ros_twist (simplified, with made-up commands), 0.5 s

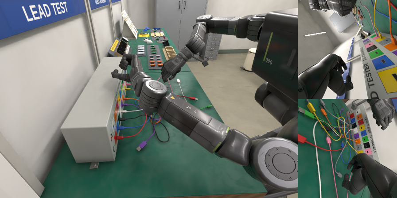R 451 -223 44, 28 -31 -91, 77 64 2, 6, tips 17 32 107, 18 62 108, 7 44 74, -10 40 66, -21 39 59. L 676 -32 206, 89 -45 2, 45 87 -22, 10, tips 17 -29 106, 17 -65 108, 6 -43 75, -10 -40 66, -21 -39 60. Base. Camera 569 512 431, -2 -83 -56, -100 4 -2

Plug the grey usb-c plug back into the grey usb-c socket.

right_twist: {linear: {x: -0.001, y: 0.003, z: -0.068}, angular: {x: 0.01, y: -0.08, z: 0.11}}
right_gripper: {position: 0.006}
right_thumb: {thumb_x: 0.000, thumb_y: 0.000, thumb_z: 0.000}
right_index: {index_x: 0.000, index_y: 0.000, index_z: 0.000}
right_middle: {middle_x: 0.000, middle_y: 0.000, middle_z: 0.000}
right_ring: {ring_x: 0.000, ring_y: 0.000, ring_z: 0.000}
right_little: {little_x: 0.000, little_y: 0.000, little_z: 0.000}
left_twist: {linear: {x: 0.000, y: -0.001, z: 0.000}, angular: {x: 0.00, y: 0.00, z: 0.00}}
left_gripper: {position: 0.010}
left_thumb: {thumb_x: 0.000, thumb_y: 0.000, thumb_z: 0.000}
left_index: {index_x: 0.000, index_y: 0.000, index_z: 0.000}
left_middle: {middle_x: 0.000, middle_y: 0.000, middle_z: 0.000}
left_ring: {ring_x: 0.000, ring_y: 0.000, ring_z: 0.000}
left_little: {little_x: 0.000, little_y: 0.000, little_z: 0.000}
cmd_vel: {linear: {x: 0.000, y: 0.000}, angular: {z: 0.000}}
